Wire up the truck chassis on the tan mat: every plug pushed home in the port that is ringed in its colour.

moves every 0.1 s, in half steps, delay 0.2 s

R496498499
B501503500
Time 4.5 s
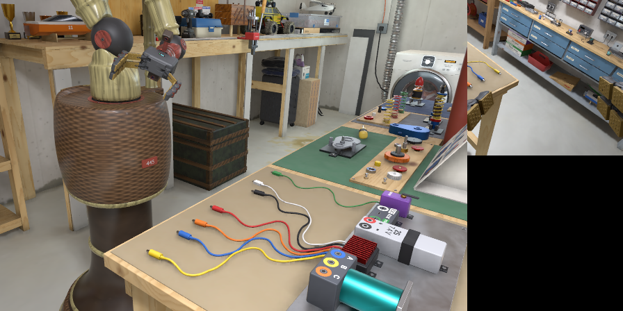C520 R440542485484526405408460505132e409429559

B503512500
B507524500
R505496506 B510536500
R508496509 B514546500
B516555500
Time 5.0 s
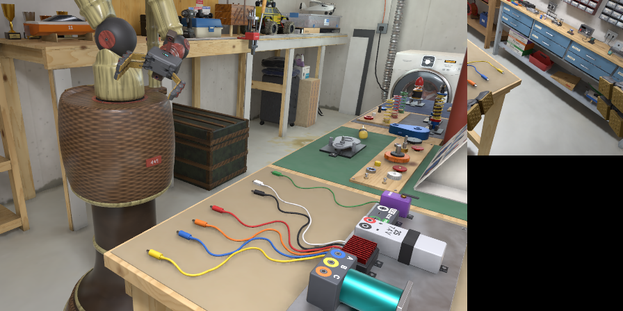C520 R442542487484526405408460505132e413429561

B518561500
B518565500
B519566500
B519565500
B518562500
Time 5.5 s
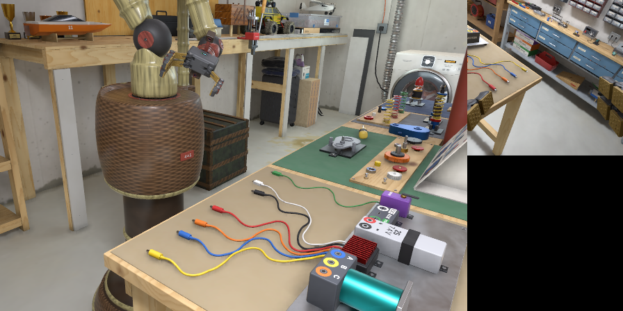C520 R471542505484526405409460505132e437429577

B516556500
B514548500
B511538500
B507527500
B504514500
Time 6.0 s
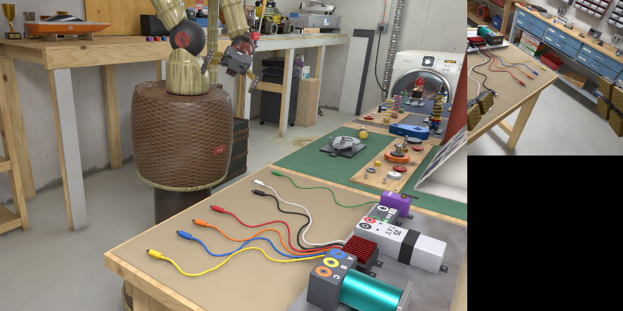C520 R497542522484525405409460505132e463429594

hold
hold
hold
hold
hold
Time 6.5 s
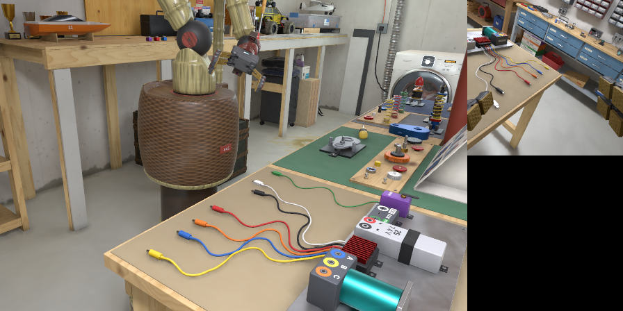C520 R500542524484526405408460505132e469429598

hold
hold
hold
R522498488499506496460
R552498473499516489460
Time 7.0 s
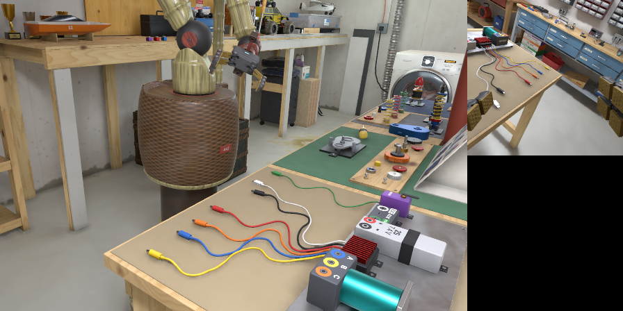C520 R501542525484525405409460505132e470429598

R584498448496532470460
R598500429492544448500
R587504415486554433460
R562504410482558426460
R535504410478562425460
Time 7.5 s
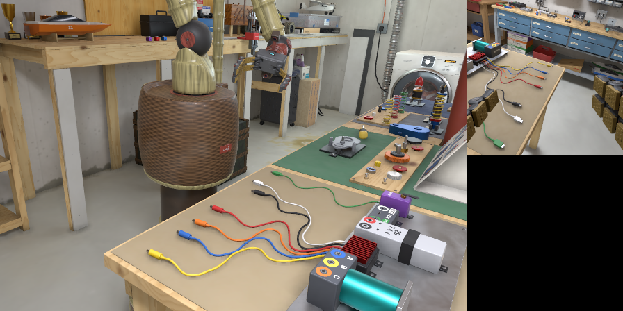C520 R519543513467529410406485530118e486433593

R517504413476564426460
R503508418473566429460
R495510419472566433460
R488510421469568437460
R481510423468570439460
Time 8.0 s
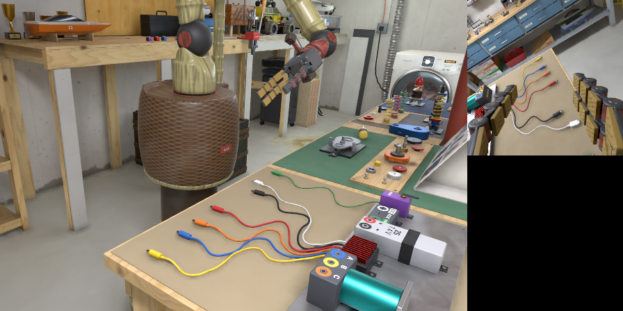C520 R526546491442542431448546572073e501441578

R474512426467574440467
R469514426466574444500
R467514428465576448500
R466516430465576450500
R465516429464578454500
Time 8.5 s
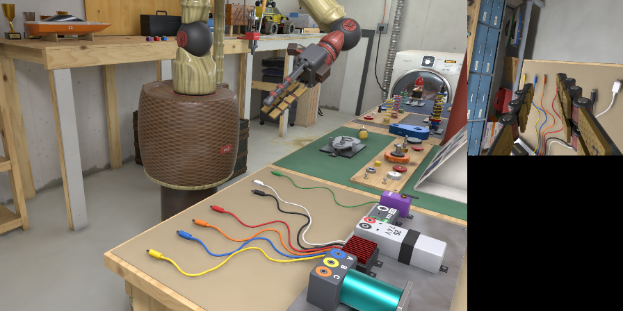C520 R522550472432561459528573562027e505448561

R460518430463580456500
R458520429464582458500
R458520429464584460500
R456524431465586465500
R454524430466586467500
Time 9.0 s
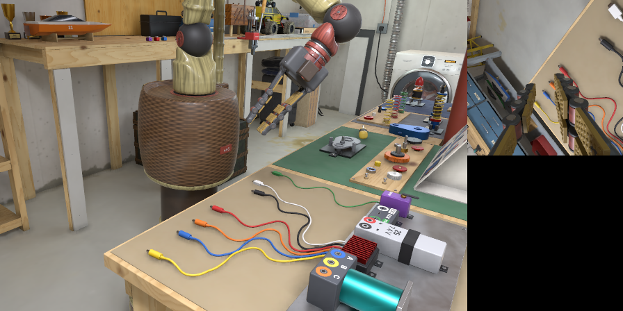C520 R513556453440578486579561497026e501455544

R451526432466588467500
R449528431467588470500
R445530432469590472500
R444534429471590473500
R443538431472592473500
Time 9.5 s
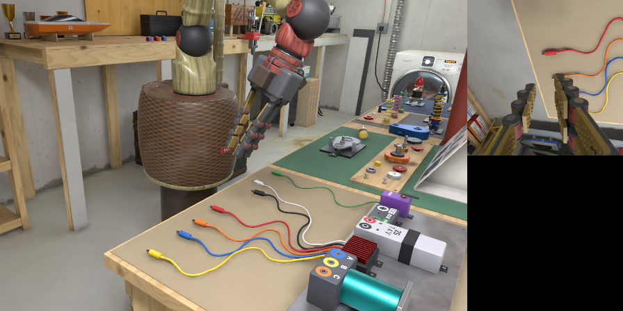C520 R503563436457590501564531430026e493463527

R441544433474592474500
R438550434476592474500
R439558438481590473500
R450562452484580477500
R463562464489564482500
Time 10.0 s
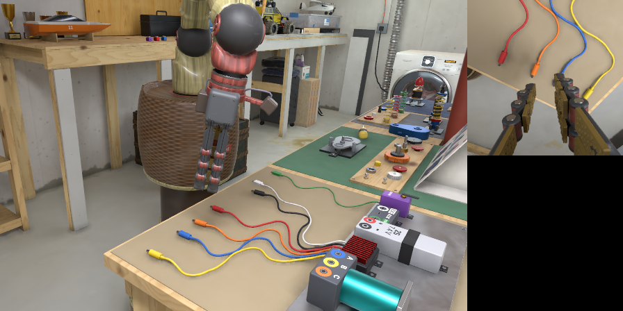C520 R486576415485599505486503401026e480474513

R482550482491542489500
R493536494495522494500
R501516502496508499500
R501502504498502499500
hold
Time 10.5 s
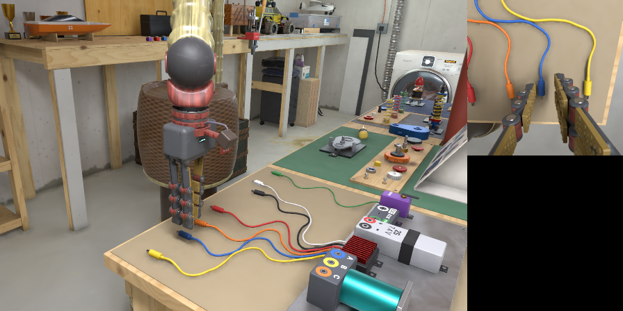C520 R480589408499600502446501416026e471484507

hold
hold
hold
R501494504
R502492507
hold
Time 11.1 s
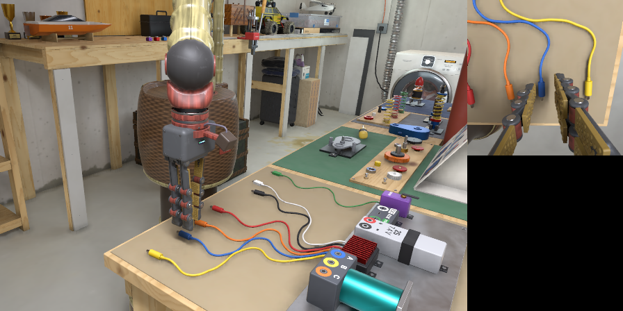C520 R480590408499600501446501416026e471484507

hold
hold
R501520504500500500494
R502542509499502502500
R501552511
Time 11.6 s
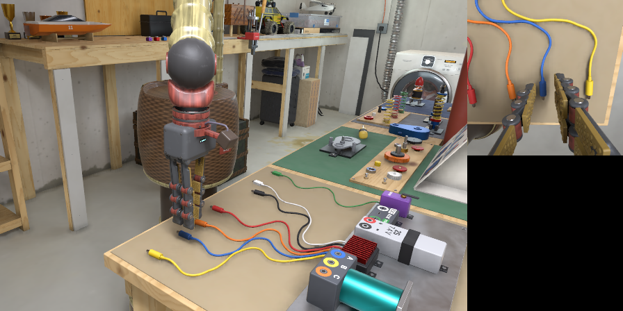C520 R480589409499600501446500416026e471484507

R502540507
R501528504
R501518504
R499504502
hold
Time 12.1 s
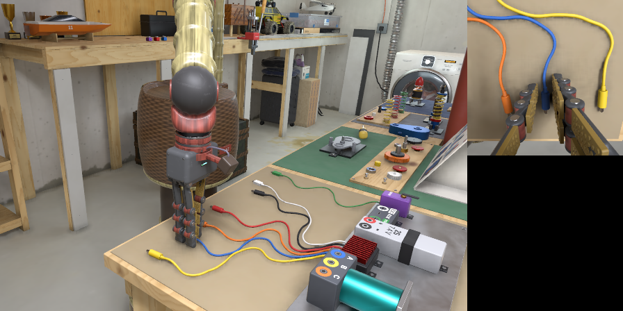C520 R481601410498600501445500417020e472489506

Re501534504
hold
hold
hold
R499502504500502500490
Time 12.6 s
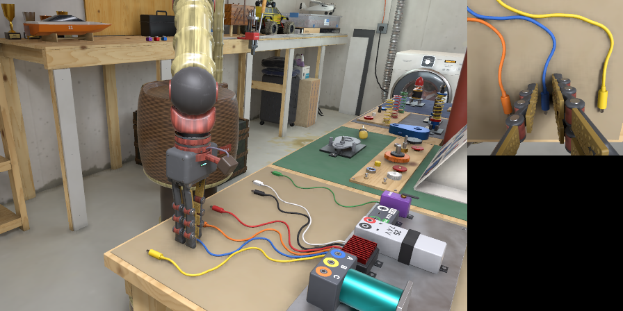C520 R481601410498600501445500416020e472491506

R499502504500502500490
R499502504498500499490
Re502522499
R499502504499500502500
hold
R499500502499500502485
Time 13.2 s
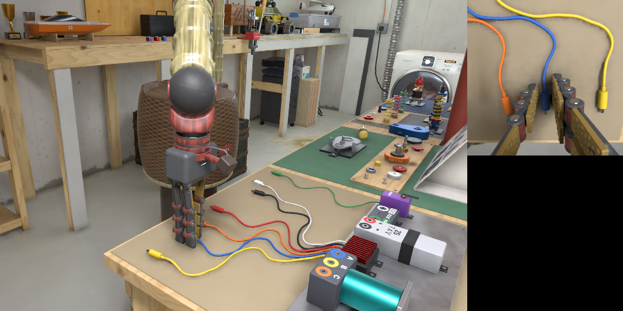C520 R481601410499600501445500417018e471491506

hold
hold
hold
hold
hold
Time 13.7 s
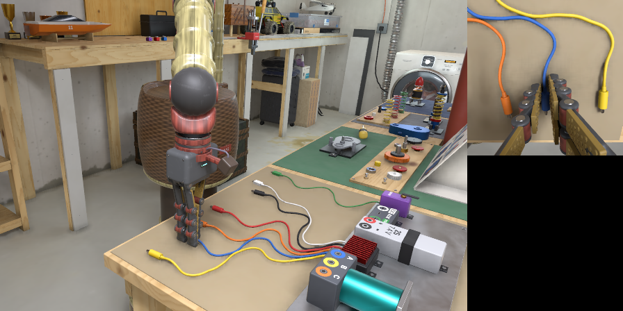C520 R481601410498600501445500417010e472492506

R499496504499500498500
R505480506493500490500
R515456506483500478500
R541426510474500467500
R564410515467500457500
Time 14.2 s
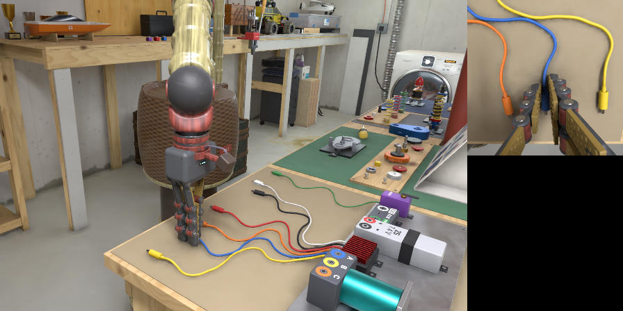C520 R481600410503600498445500417010e471490508

R588410511466500453500
R601420503466500453500
R610432488468500453500
R609442476468500453500
R609448457466500453500
